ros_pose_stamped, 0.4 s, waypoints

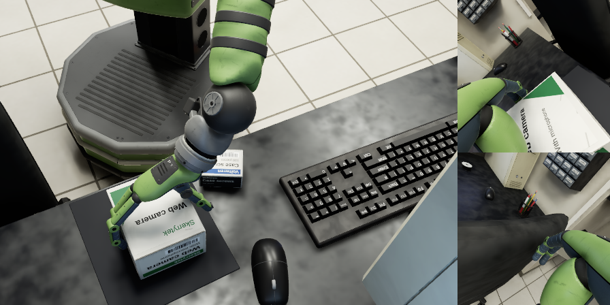R 721 13 249, 0 0 -100, 100 0 0, 118, tips 15 -28 141, 23 110 144, 6 110 144. L 675 548 54, 17 9 -98, -80 59 -9, 118, tips 15 41 134, 23 -117 140, 6 -113 143. Camera 974 816 820, -51 -26 -82, -48 88 2
right_pose: {position: {x: 0.7208, y: 0.0130, z: 0.2486}, orientation: {x: 0.707, y: 0.707, z: -0.001, w: 0.000}}
right_gripper: {position: 0.1181}
right_thumb: {thumb_x: 0.0151, thumb_y: -0.0277, thumb_z: 0.1408}
right_index: {index_x: 0.0232, index_y: 0.1102, index_z: 0.1438}
right_middle: {middle_x: 0.0062, middle_y: 0.1104, middle_z: 0.1438}
left_pose: {position: {x: 0.6745, y: 0.5479, z: 0.0542}, orientation: {x: -0.453, y: 0.886, z: -0.001, w: 0.096}}
left_gripper: {position: 0.1181}
left_thumb: {thumb_x: 0.0153, thumb_y: 0.0410, thumb_z: 0.1338}
left_index: {index_x: 0.0231, index_y: -0.1168, index_z: 0.1399}
left_middle: {middle_x: 0.0061, middle_y: -0.1127, middle_z: 0.1432}

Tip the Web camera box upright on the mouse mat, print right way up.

right_pose: {position: {x: 0.7207, y: 0.0132, z: 0.2487}, orientation: {x: 0.707, y: 0.707, z: 0.000, w: 0.000}}
left_pose: {position: {x: 0.6745, y: 0.5484, z: 0.0562}, orientation: {x: -0.453, y: 0.886, z: 0.000, w: 0.096}}
left_gripper: {position: 0.1136}
left_thumb: {thumb_x: 0.0145, thumb_y: 0.0230, thumb_z: 0.1420}
left_index: {index_x: 0.0226, index_y: -0.1005, index_z: 0.1448}
left_middle: {middle_x: 0.0061, middle_y: -0.1025, middle_z: 0.1434}
